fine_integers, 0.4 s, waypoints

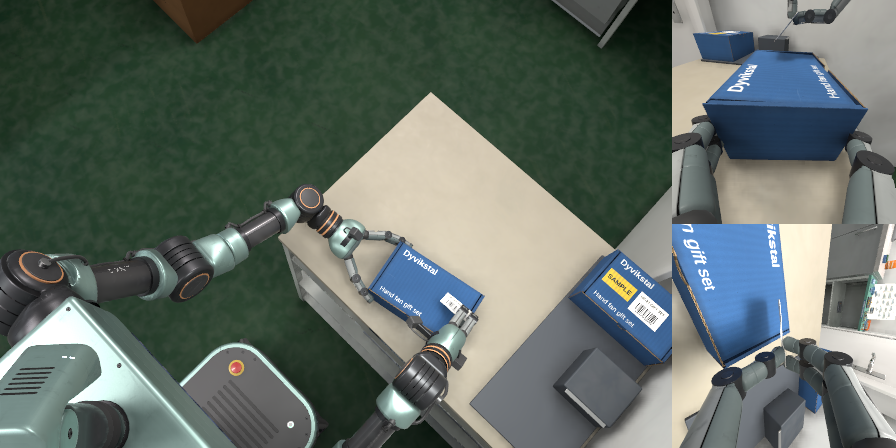R 571 -245 966, 73 5 -69, 68 5 73, 0, tips 0 -6 144, 12 6 147, -12 6 146. L 560 -58 862, 15 -94 -31, -99 -15 -1, 126, tips 0 73 146, 12 -71 146, -12 -69 147. Base. Camera 268 -188 2234, 20 20 -96, 70 -71 0
57104,-24536,96602,16810,18100,7740,0,0,-557,14386,1151,617,14657,-1151,569,14574,55955,-5759,86177,15666,-13524,11397,12610,0,7310,14591,1152,-7127,14630,-1151,-6927,14742,0,0,0

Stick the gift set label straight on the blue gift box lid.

56963,-19843,96056,16800,18414,7849,0,0,1313,13341,1151,-1026,13812,-1152,-926,13858,55967,-5684,86187,15691,-13517,11392,11135,0,5717,15034,1151,-6586,14831,-1151,-5103,15184,-2,-1,0
